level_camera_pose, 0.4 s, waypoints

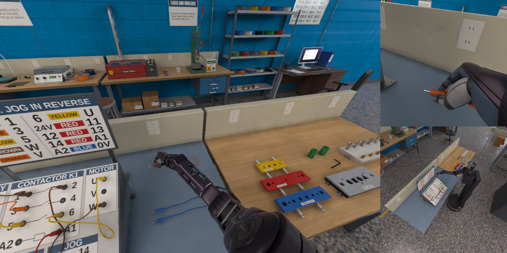R -190 610 513, -58 82 2, -30 -23 93, 2, tips 15 28 104, 14 47 106, 6 38 53, -8 35 48, -18 35 43. Base. Head -43 35. Camera 670, 0 58 82, 100 0 0
R453653378442582502470477593002t500500500i500500500m500500500r500500500l500500500 B500500500 E500500

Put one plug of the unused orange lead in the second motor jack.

R451643369453587515453461579000t502515495i503484493r500501499 E501500
